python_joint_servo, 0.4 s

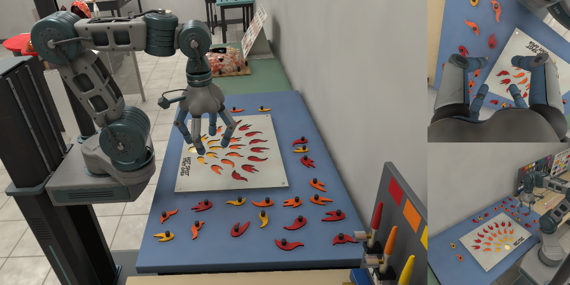R joints 43 -46 -26 129 0 77 -71, 384 -105 194, 0 0 -100, 28 96 0, 71, tips 0 -43 158, 47 0 158, 0 47 158, -47 0 158. Torso joints 582. Base. Camera 459 -831 642, -7 84 -53, 100 2 -9
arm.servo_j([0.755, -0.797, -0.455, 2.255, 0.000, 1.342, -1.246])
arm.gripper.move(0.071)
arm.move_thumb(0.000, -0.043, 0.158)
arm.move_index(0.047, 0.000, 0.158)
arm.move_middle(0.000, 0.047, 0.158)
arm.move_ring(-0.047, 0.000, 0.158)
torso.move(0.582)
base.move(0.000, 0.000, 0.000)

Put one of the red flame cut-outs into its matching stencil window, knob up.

arm.servo_j([0.820, -0.813, -0.398, 2.411, -0.004, 1.136, -1.194])
arm.gripper.move(0.034)
arm.move_thumb(0.000, -0.022, 0.158)
arm.move_index(0.027, 0.000, 0.158)
arm.move_middle(0.000, 0.027, 0.158)
arm.move_ring(-0.027, 0.000, 0.158)
base.move(0.000, 0.000, -0.001)
